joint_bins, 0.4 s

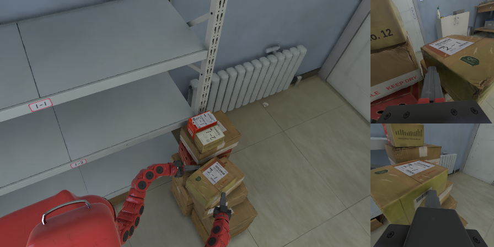R joints -16 11 -1 18 47 -16 -48, 719 180 756, 59 75 -31, 78 -63 -4, 0. L joints 49 6 -6 24 51 -24 -66, 676 370 758, 93 -22 -29, -26 -96 -11, 0. Torso joints 526. Camera 181 -211 2189, 32 49 -81, 89 -46 7

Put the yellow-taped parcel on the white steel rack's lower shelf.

126 128 127 128 125 129 130 1 125 127 127 129 125 128 130 0 128
